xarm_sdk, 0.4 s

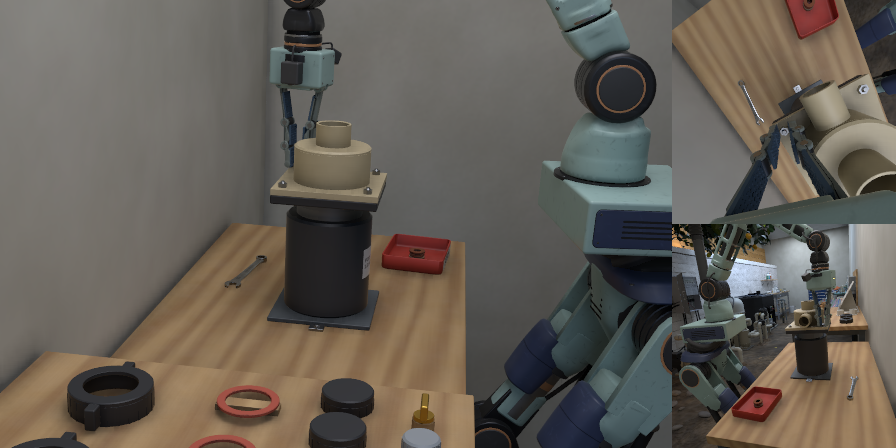R 514 -138 247, 0 0 -100, -91 41 0, 17. Camera 507 1360 571, -4 -96 -28, -100 3 4
arm.set_servo_cartesian([514.4, -137.8, 247.3, -179.7, 0.0, -114.1])
arm.set_gripper_position(107)

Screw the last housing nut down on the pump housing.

arm.set_servo_cartesian([514.5, -137.0, 247.2, -179.7, 0.1, -110.1])
arm.set_gripper_position(168)
